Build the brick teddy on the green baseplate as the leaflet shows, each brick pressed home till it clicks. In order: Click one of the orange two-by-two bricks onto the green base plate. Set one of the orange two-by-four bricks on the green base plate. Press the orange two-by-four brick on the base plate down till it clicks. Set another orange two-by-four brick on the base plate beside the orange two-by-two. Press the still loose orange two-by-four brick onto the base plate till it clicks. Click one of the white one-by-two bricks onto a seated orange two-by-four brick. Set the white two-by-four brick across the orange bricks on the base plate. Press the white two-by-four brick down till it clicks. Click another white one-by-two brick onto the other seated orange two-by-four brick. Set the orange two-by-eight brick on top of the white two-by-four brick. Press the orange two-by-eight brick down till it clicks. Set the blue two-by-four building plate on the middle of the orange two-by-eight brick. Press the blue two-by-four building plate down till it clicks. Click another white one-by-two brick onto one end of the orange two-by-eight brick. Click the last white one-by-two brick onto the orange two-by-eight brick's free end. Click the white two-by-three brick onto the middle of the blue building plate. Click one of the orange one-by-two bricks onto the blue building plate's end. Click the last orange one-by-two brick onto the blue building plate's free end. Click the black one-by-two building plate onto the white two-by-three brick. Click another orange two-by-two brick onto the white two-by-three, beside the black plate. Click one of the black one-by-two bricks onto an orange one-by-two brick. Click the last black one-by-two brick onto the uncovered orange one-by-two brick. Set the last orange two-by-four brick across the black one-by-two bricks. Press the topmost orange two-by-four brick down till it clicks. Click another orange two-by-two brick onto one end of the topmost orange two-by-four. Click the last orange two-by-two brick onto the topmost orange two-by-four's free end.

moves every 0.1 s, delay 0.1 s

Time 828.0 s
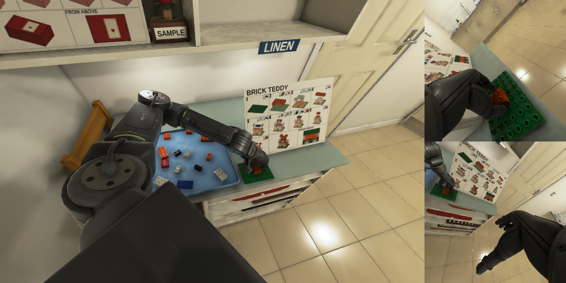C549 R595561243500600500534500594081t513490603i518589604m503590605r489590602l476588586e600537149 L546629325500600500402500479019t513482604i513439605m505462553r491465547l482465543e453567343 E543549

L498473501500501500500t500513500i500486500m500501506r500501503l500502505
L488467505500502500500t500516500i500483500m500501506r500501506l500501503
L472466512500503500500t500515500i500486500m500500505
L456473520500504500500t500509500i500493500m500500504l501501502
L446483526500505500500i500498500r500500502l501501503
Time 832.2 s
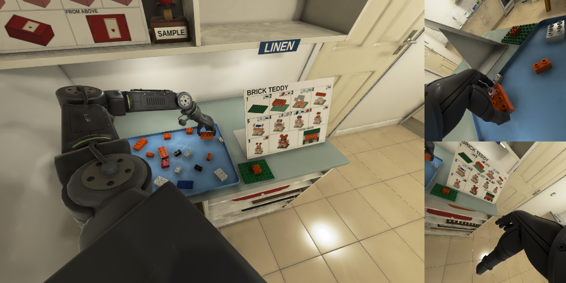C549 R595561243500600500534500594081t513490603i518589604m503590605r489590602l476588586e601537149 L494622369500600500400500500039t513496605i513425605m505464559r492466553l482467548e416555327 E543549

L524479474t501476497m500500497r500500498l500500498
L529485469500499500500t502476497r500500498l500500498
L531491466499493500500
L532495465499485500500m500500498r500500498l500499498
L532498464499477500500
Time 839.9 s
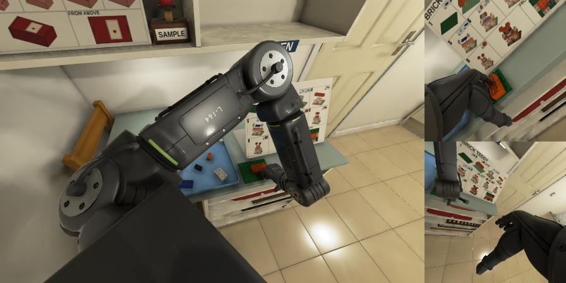C549 R595561244500600501534499594081t513490603i518589604m503590605r489590602l476588586e601536151 L557627313500600506521506402051t513502604i512415605m505464562r492466555l482468550e521530318 E543549

L497499506i502515502
L498495504
L498491502
L499484500i501507501
L499475500i500498500e490482501
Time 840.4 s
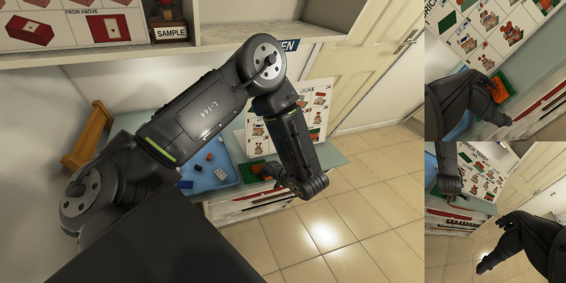C549 R595561243500600500534500594081t513490603i518589604m503590605r489590602l476588586e600536149 L556625313500600502521502402045t513503604i514428607m505464562r492466555l482468550e518528318 E543549

L498469500i499491499e489478500
L499466500i499490498e489474496
L499472500i499493499e491477495
L499483500e495485495
hold
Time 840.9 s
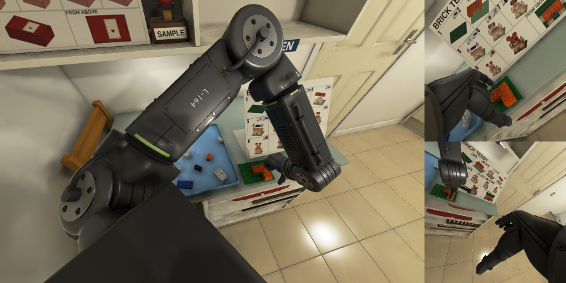C549 R595561243500600500534500594081t513490603i518589604m503590605r489590602l476588586e600537149 L556614313500600500521500402049t513502604i513420606m505464562r492466555l482468550e513519318 E543549

L499498500
hold
hold
B499498504
B497491514
B494481529
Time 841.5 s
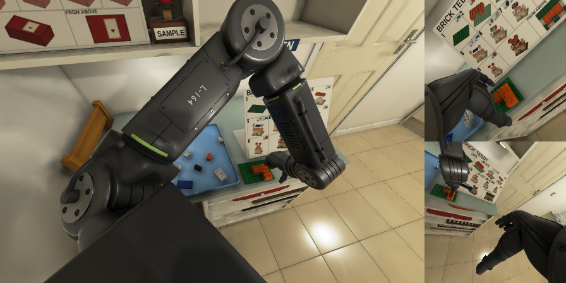C549 R595561243500600500534500594081t513490603i518589604m503590605r489590602l476588586e600537149 L556612313500600500521500402049t513503604i513419606m505464562r492466555l482468550e513517317 E543549

B491470544
B488461557
B487455567
B486451573
B486449576
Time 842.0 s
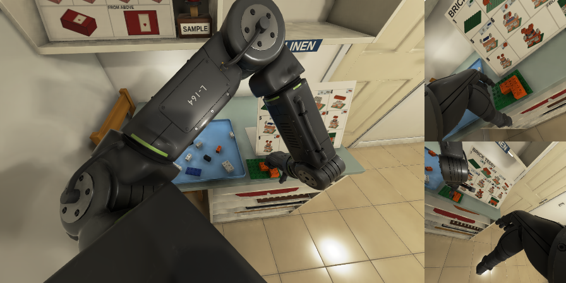C549 R595561243500600500534500594081t513490603i518589604m503590605r489590602l476588586e600537149 L556612313500600500521500402049t513503604i513419606m505464562r492466555l482468550e513517317 E543549

B486450575
B487453570
B488459562
B490467551
B493476537
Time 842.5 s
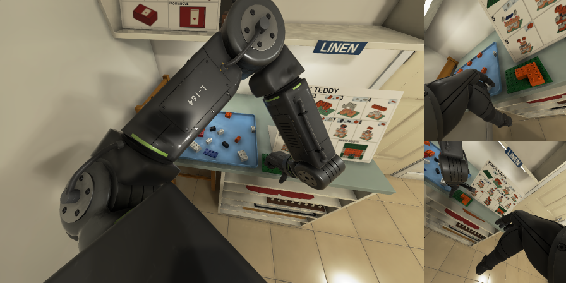C549 R595561243500600501534500594081t513490603i518589604m503590605r489590602l476588586e600536150 L556612314500600500521500402049t513503604i513419606m505464562r492466555l482468550e513517318 E543549

B496486521
hold
hold
hold
hold
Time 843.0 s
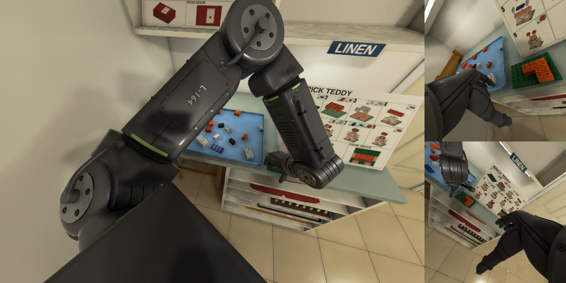C549 R595561243500600500534500594081t513490603i518589604m503590605r489590602l476588586e600536150 L556612314500600500521500402049t513503604i513419606m505464562r492466555l482468550e512517318 E543549

hold
hold
hold
hold
L498499501
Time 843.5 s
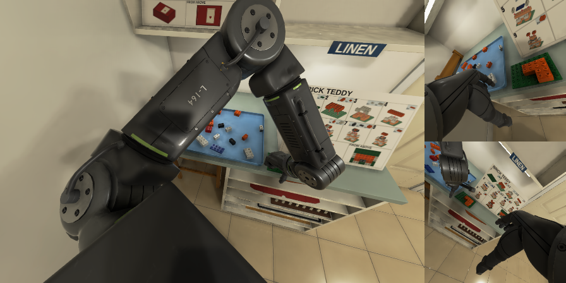C549 R595561243500600500534500594081t513490603i518589604m503590605r489590602l476588586e600537149 L556612313500600500521500402049t513503604i513419606m505464562r492466555l482468550e513517318 E543549

L493498509
L485496521
L474497537500501500500
L466499549500502500500
L461501557500503500500
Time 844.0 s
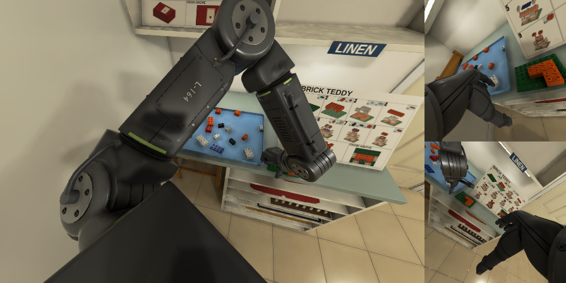C549 R595561243500600501534500594081t513490603i518589604m503590605r489590602l476588586e600537150 L552611319500600500521500402049t513503604i513419606m505464562r492466555l482468550e508516321 E543549

L460502560500504500500
L459502560500504500500
L459502560500504500500
L459502559501504500500
L459503559501505500500
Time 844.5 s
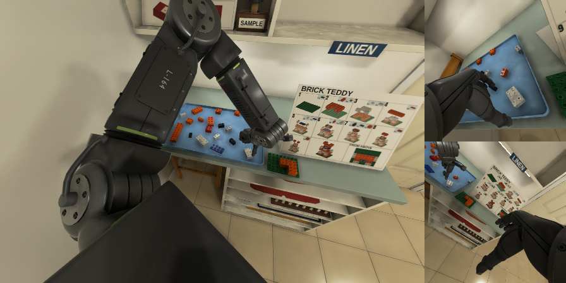C549 R595561243500600500534500594081t513490603i518589604m503590605r489590602l476588586e600537149 L537612344500600499516499401049t513503604i513419606m505464562r492466555l482468550e486516333 E543549

L459503560501505500500
L458503560501505500500
L458502561501504500500
L459502560501504500500
L459502560501504500500
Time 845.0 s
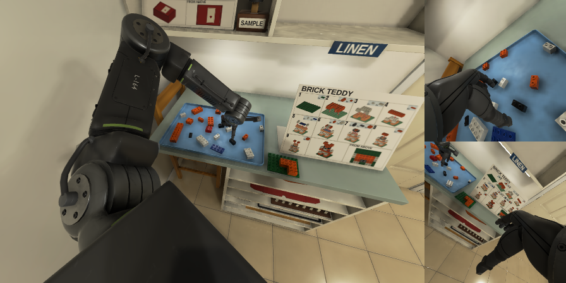C549 R595561243500600500534500594081t513490603i518589604m503590605r489590602l476588586e601537149 L520613369500600499508499400049t513503604i513419606m505464562r492466555l482468550e459526341 E543549

L460502560501504500500
L460502560501503500500
L461503558501503500500
L469508546
L479513532
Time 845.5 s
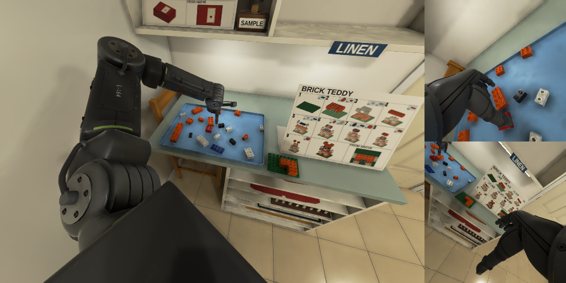C549 R595561243500600500534500594081t513490603i518589604m503590605r489590602l476588586e601537149 L503614394500600499503499400049t513503604i513419606m505464562r492466555l482468550e443535340 E543549

L490511516
L496506507
hold
hold
hold
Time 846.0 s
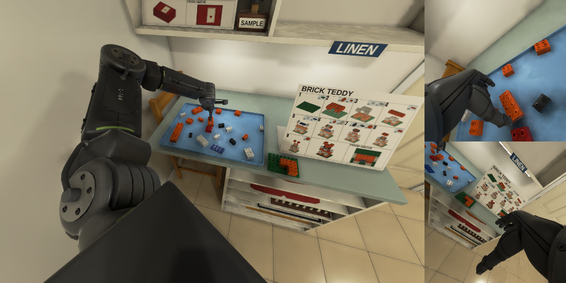C549 R595561243500600500534500594081t513490603i518589604m503590605r489590602l476588586e601537149 L498618402500600500502500400049t513503604i513419606m505464562r492466555l482468550e443538341 E543549

hold
L501504499t500501500i500499500
L500514499
L500524498500501500500t500501500
L499529499
L499525499
